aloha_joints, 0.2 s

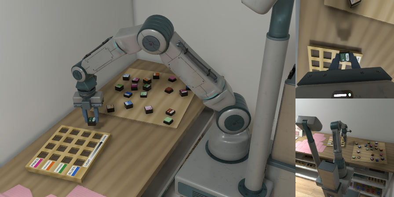R joints -29 36 -20 94 14 53 66, 588 138 79, 0 0 -100, -89 -46 0, 32. Torso joints 505. Base. Camera -219 945 877, 46 -70 -54, -85 -52 -5
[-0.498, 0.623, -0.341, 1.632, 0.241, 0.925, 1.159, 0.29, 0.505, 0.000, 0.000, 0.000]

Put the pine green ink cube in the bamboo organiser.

[-0.560, 0.677, -0.380, 1.567, 0.289, 0.947, 1.387, 0.18, 0.505, 0.000, 0.000, 0.000]
